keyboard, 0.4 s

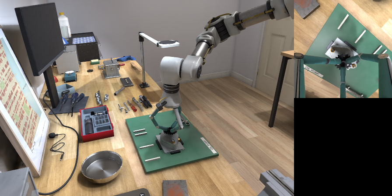R 68 545 781, -3 100 2, -40 -3 92, 17, tips 0 -13 166, 13 8 167, -14 8 167. Base. Camera 605, -2 43 90, 100 5 0

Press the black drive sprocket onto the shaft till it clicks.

> f3 e1 x15
